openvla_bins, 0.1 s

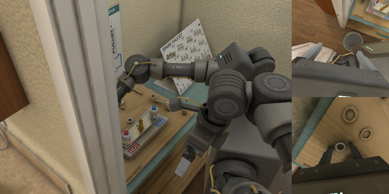R -181 269 1319, 1 72 69, -28 -66 69, 52. L 112 139 686, -20 69 69, 55 -51 66, 110. Base. Camera 1129, 0 -72 -69

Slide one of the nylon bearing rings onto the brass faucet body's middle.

128 128 128 128 128 128 53 128 128 128 128 128 128 255 128 128 128
